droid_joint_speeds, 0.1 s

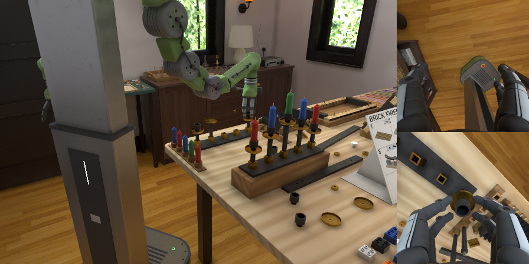R joints 20 22 18 67 128 137 102, 551 -370 115, 0 0 -100, 100 10 0, 38, tips 19 -26 147, 18 27 147, -18 27 147, -18 -27 147. L joints 80 -46 66 90 55 -142 110, 128 463 128, 0 0 -100, 70 -71 0, 126, tips 18 74 147, 18 -74 147, -18 -74 147, -18 74 147. Torso joints 746. Base. Camera -778 -719 599, 83 40 -40, 42 -91 -2

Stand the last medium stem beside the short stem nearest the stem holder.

[0.00, -0.03, 0.03, 0.02, -0.02, 0.04, -0.07, 0.66, 0.008, 0.016, 0.005, 0.000, 0.000, 0.000, 0.000, 0.000, 0.000, 0.000, 0.017, 0.003, 0.00, 0.00, 0.00, 0.00, 0.00, 0.00, 0.00, 0.00, 0.000, 0.000, 0.000, 0.000, 0.000, 0.000, 0.000, 0.000, 0.000, 0.000, 0.000, 0.000, 0.000, 0.000, 0.000, 0.00]
